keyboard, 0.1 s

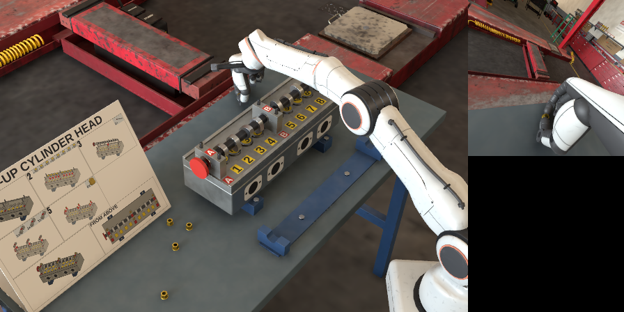R 20 1180 1515, 0 100 0, -17 0 99, 1, tips 25 48 154, 26 80 156, 9 62 103, -14 57 91, -30 56 82. Base. Camera 1178, 0 68 73, 100 0 0

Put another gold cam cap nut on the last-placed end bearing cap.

> x1 thumb 0 1 0 middle 0 0 -1 ring 0 0 -2 little 0 1 -2
